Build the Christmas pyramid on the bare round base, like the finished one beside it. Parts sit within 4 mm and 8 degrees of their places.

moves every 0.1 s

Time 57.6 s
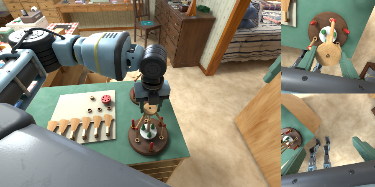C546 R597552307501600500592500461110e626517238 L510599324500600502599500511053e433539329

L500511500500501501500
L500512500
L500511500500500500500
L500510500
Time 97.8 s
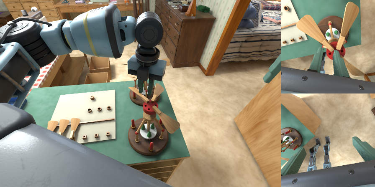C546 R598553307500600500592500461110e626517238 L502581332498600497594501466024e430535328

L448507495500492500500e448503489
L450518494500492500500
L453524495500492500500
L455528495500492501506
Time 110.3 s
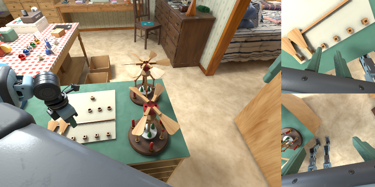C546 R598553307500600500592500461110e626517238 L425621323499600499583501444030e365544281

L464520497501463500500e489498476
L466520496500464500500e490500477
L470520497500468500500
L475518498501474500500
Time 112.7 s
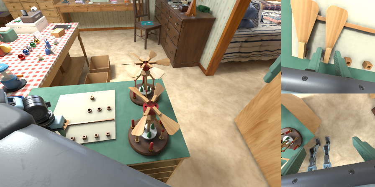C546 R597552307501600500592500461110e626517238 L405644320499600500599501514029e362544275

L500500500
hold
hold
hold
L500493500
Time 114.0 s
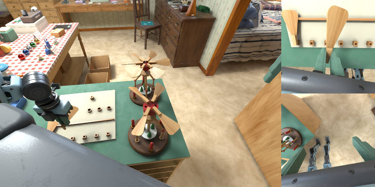C546 R597552307501600500592500461110e626517238 L421619322499600500600501492011e363543276

L543464504500517500500
L543464504500517500500
L543464504500517500500e521496537
L544464504500518500500e526494539
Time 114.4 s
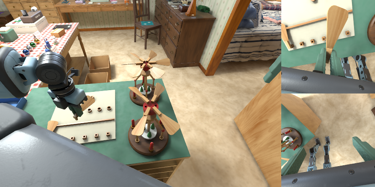C546 R597552307501600500592500461110e626517238 L441602324499600501593501464011e370544291

L543463504500518499500e528492537
L543466502499517499500e531491536
L543464502500517500500
L544465502500517500500
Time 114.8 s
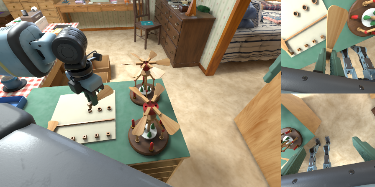C546 R598552307501600500592500461110e626517238 L460586325499600501581501441011e384539307

L545469502500518500500
L547479502500519499500
L548489502500519499500
L548496501500519500500e545493523
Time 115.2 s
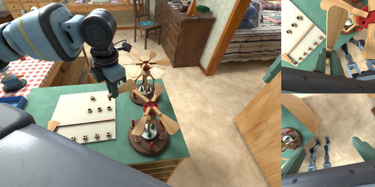C546 R598553307501600500592500461110e626517238 L480578326499600500561501421011e402535319

L548498501500519500500e546494520
L548499500500519499500e546496516
L548500500500519499500e546498513
L548499499500519499500e546498510
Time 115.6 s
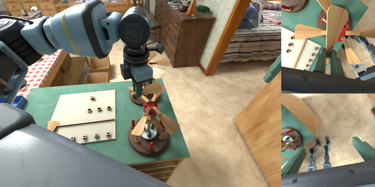C546 R597552307501600500592500462110e626517238 L501578326499600500536500407011e422533327

L546501499500519500500e546499507
L542502499501517500500
L535506499501514499500
L522513499500509499500
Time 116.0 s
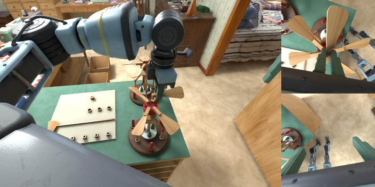C546 R598553307501600500592500461110e626517238 L517580326499600500514501401011e440533329

L512517500500505499500
L505515500
L501510500
L500505500500500500500
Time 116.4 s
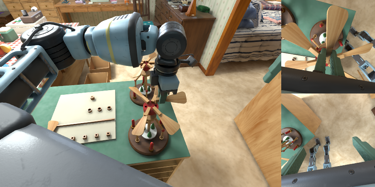C546 R598553307501600500592500461110e626517238 L519585326500600501511501401011e443537329

hold
hold
hold
L499502500
L499504499
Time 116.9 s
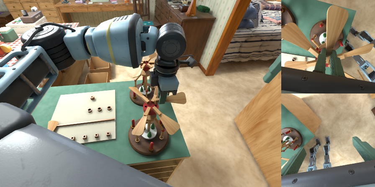C546 R598553307501600500592500461110e626517238 L519586326500600501511501401011e443537329

L500506499
L500506500
L501505500
L501504500
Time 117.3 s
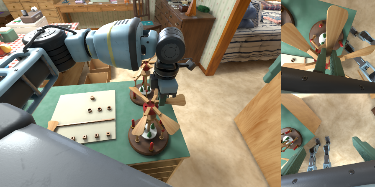C546 R598553307501600500592500461110e626517238 L519588325500600500511500401011e443539329

L501504500
L500504500
hold
hold
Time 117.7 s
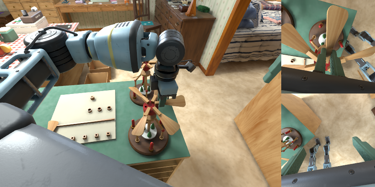C546 R598553307501600500592500461110e626517238 L520590325500600500511500401011e443539329

hold
L500503500500500502500
L500505500500499504500
L501506500
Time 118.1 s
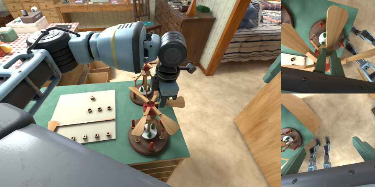C546 R598553307501600500592500461110e626517238 L520591325496600500512501401011e444540329

L501504500500500502500
L500503500500500502500
L499502500500500501513
hold
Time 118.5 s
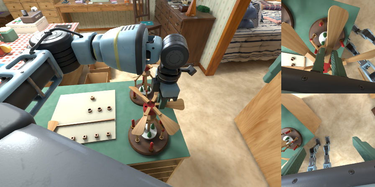C546 R598553307501600500592500461110e626517238 L519592326495600500511501401023e446540329

L500500500
hold
L500498500
L500493500
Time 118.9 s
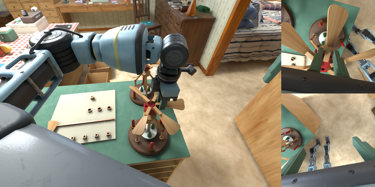C546 R598553307501600500592500461110e626517238 L520592325495600500511501401024e446540329

L499486500500499500500
L493478500500497500500e494485500
L484474500500494500500
L470481500500490500500
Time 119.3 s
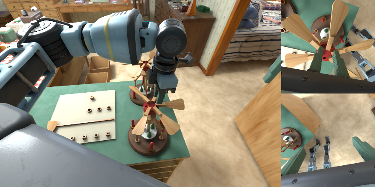C546 R597552307500600500592500461110e626517238 L515582325495600500518501402024e442535329

L459491499500486500500
L452502498499483500500
L450508498499482500500
L450515499500482500500
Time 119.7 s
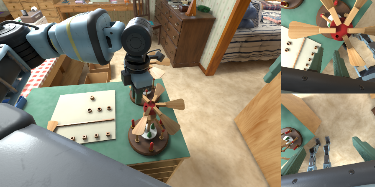C546 R597552307500600500592500461110e626517238 L494583324496600499542501409024e423536327

L451520499500482500500e448508485
L450524498500482500500
L451524498500483500506
L451523497500483500500
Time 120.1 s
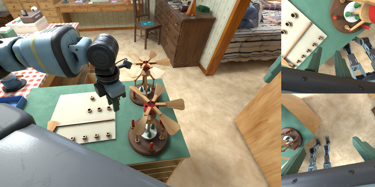C546 R597552307500600500592500461110e626517238 L473593324497600498564501423030e401540319

L451523498501483500500
L450523498501483500500
L451523497500483500500
L451523497500482500500
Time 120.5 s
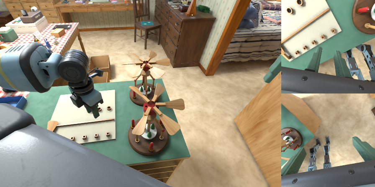C546 R597552307500600500592500461110e626517238 L455602323498600498580501439030e381544304

L451523497500482500500
L451523497501483500500
L450524497501483500500
L450523497501482500500
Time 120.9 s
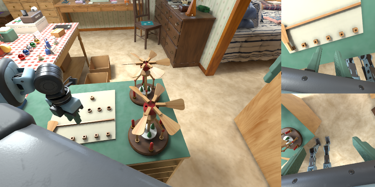C546 R597552307500600500592500461110e626517238 L431614321499600499594501465030e367544286

L450523497501482500500
L451523497500483500500
L451523497500483500500e488496466
L452523496501483501500e491497470
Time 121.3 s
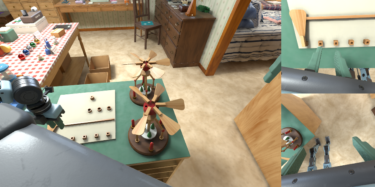C546 R597552307500600500592500461110e626517238 L412622320500600499599500488030e361542270

L454522496501484501500e493496474
L460522496500486500500e496497482
L468521497500488500500
L478518499501492500500
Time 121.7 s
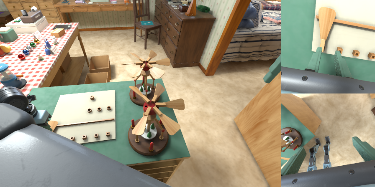C546 R597552307501600500592500461110e626517238 L394633318500600499599501511030e359541262

L486516499501495500500
L493513499
L498509500
L500504501
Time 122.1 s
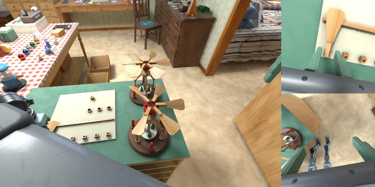C546 R597552307501600500592500461110e626517238 L391638318500600500599500513030e359541262

hold
L500500500
hold
L500501500
L500505499
L500509499
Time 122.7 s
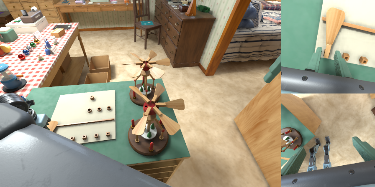C546 R597552307501600500592500461110e626517238 L391639318500600500599500513030e359541263

L500511500
L500511500
L500509500500499500500
L500506500
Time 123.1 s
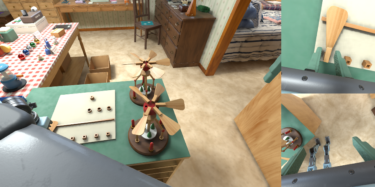C546 R597552307501600500592500461110e626517238 L391643318500600500599500514030e359542266

L500503500
hold
hold
L500500500500500500470
hold
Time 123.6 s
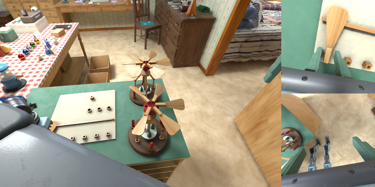C546 R597552307501600500592500461110e626517238 L391644318500600500599500514023e360542266

hold
hold
hold
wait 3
L500494500
